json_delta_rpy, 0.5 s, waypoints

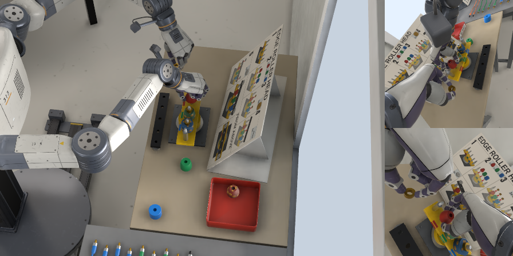R 626 167 103, 0 0 -100, 90 44 0, 31, tips 15 22 124, 24 68 125, 7 69 126, -10 43 56, -22 42 51. L 566 259 137, 0 0 -100, -73 68 0, 6, tips 15 -32 124, 16 -60 125, 7 -45 63, -10 -43 56, -22 -42 51. Base. Camera 798 -1005 1768, -8 53 -84, 99 13 -1

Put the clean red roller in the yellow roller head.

{"right": {"position": {"x": 0.0, "y": -0.1, "z": -12.3}, "grip": 0.18, "thumb": {"thumb_x": 2.0, "thumb_y": 12.0, "thumb_z": -2.0}, "index": {"index_x": -0.8, "index_y": -5.4, "index_z": -1.1}, "middle": {"middle_x": -0.5, "middle_y": -5.8, "middle_z": -1.4}, "ring": {"ring_x": -0.4, "ring_y": -0.5, "ring_z": -0.3}, "little": {"little_x": 0.4, "little_y": 0.0, "little_z": -0.1}}, "left": {"position": {"x": 0.2, "y": -0.1, "z": 0.1}, "grip": 0.00, "thumb": {"thumb_x": 0.5, "thumb_y": -8.1, "thumb_z": -2.0}, "index": {"index_x": 1.4, "index_y": 8.6, "index_z": -2.5}, "middle": {"middle_x": 0.0, "middle_y": 0.8, "middle_z": -0.4}, "ring": {"ring_x": -0.2, "ring_y": -0.2, "ring_z": -0.1}, "little": {"little_x": 0.4, "little_y": 0.0, "little_z": -0.2}}}
